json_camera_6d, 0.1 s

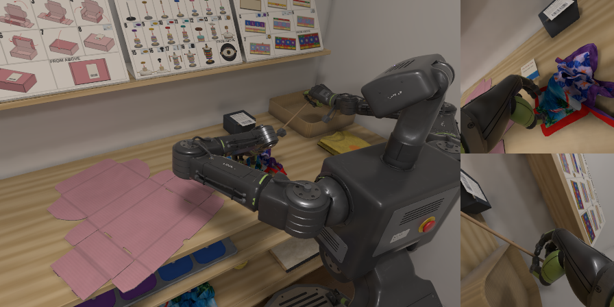R 363 -245 1332, -16 8 98, -66 -75 -5, 0, tips 20 36 107, 21 52 108, 7 45 63, -10 42 56, -22 42 51. L 58 54 1124, -3 82 57, 63 46 -62, 40, tips 15 -19 124, 24 -75 125, 6 -75 125, -10 -40 66, -22 -39 59. Base. Camera 1466, 2 -82 -57
{"right": {"position": [0.363, -0.245, 1.332], "rotation": [-0.738, 0.654, -0.167, -0.657, -0.753, -0.046], "gripper": 0.000, "thumb": [0.020, 0.036, 0.107], "index": [0.021, 0.052, 0.108], "middle": [0.007, 0.045, 0.063], "ring": [-0.010, 0.042, 0.056], "little": [-0.022, 0.042, 0.051]}, "left": {"position": [0.058, 0.054, 1.124], "rotation": [0.773, -0.345, 0.532, 0.633, 0.457, -0.625], "gripper": 0.040, "thumb": [0.015, -0.019, 0.124], "index": [0.024, -0.075, 0.125], "middle": [0.006, -0.075, 0.125], "ring": [-0.010, -0.040, 0.066], "little": [-0.022, -0.039, 0.059]}, "base": [0.000, 0.000, 0.000]}

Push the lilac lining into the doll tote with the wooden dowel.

{"right": {"position": [0.364, -0.245, 1.332], "rotation": [-0.739, 0.653, -0.165, -0.655, -0.754, -0.046], "gripper": 0.000, "thumb": [0.022, 0.045, 0.102], "index": [0.021, 0.044, 0.103], "middle": [0.007, 0.045, 0.063], "ring": [-0.010, 0.043, 0.056], "little": [-0.022, 0.042, 0.051]}, "left": {"position": [0.063, 0.040, 1.111], "rotation": [0.773, -0.345, 0.532, 0.633, 0.456, -0.625], "gripper": 0.040, "thumb": [0.015, -0.019, 0.125], "index": [0.024, -0.074, 0.125], "middle": [0.006, -0.074, 0.125], "ring": [-0.010, -0.040, 0.066], "little": [-0.022, -0.039, 0.059]}, "base": [0.000, 0.000, 0.000]}
